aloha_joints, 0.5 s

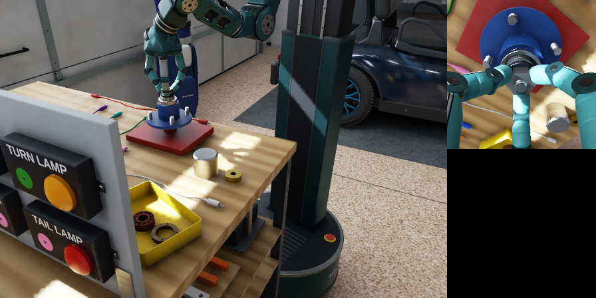R joints 1 18 100 -37 -99 -123, 491 -75 985, 0 1 -100, -33 94 1, 20, tips 0 -19 151, 16 9 151, -16 9 151. Torso joints 805. Base. Camera 1040 665 1308, -63 -61 -49, -70 72 0
[0.026, 0.317, 1.738, -0.647, -1.726, -2.151, 0.14, 0.000, -0.019, 0.151, 0.016, 0.009, 0.151, -0.016, 0.009, 0.151, 0.805, 0.000, 0.000, 0.000]

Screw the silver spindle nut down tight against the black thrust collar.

[0.011, 0.393, 1.619, -0.755, -1.935, -1.832, 0.20, 0.000, 0.015, 0.128, -0.023, -0.013, 0.116, 0.024, -0.014, 0.115, 0.805, 0.000, 0.000, 0.000]
